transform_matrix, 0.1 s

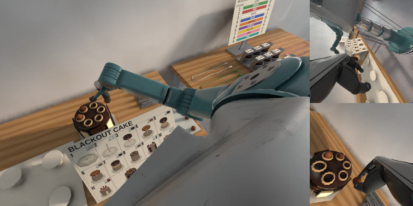R 527 -236 1074, 0 0 -100, 99 -12 0, 8, tips 15 31 124, 15 61 125, 7 45 63. L 289 502 1122, 48 -10 -87, 17 98 -2, 24, tips 15 -20 124, 15 -74 126, 7 -43 74. Base. Head -48 52. Camera 66 -56 1608, 41 -46 -79, -74 -67 0
right matrix: 0.124 0.992 -0.003 0.527 0.992 -0.124 0.002 -0.236 0.001 -0.003 -1.000 1.074; gripper: 0.008; thumb: 0.015 0.031 0.124; index: 0.015 0.061 0.125; middle: 0.007 0.045 0.063
left matrix: -0.862 0.172 0.477 0.289 0.141 0.985 -0.101 0.502 -0.488 -0.020 -0.873 1.122; gripper: 0.024; thumb: 0.015 -0.020 0.124; index: 0.015 -0.074 0.126; middle: 0.007 -0.043 0.074
base: 0.000 0.000 0.000
head: -0.836 0.908

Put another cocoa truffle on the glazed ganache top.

right matrix: 0.217 0.976 -0.001 0.528 0.976 -0.216 0.006 -0.181 0.005 -0.002 -1.000 1.073; gripper: 0.000; thumb: 0.016 0.041 0.122; index: 0.018 0.051 0.122; middle: 0.007 0.045 0.064
left matrix: -0.861 0.172 0.478 0.289 0.140 0.985 -0.102 0.502 -0.488 -0.021 -0.872 1.122; thumb: 0.016 -0.020 0.124
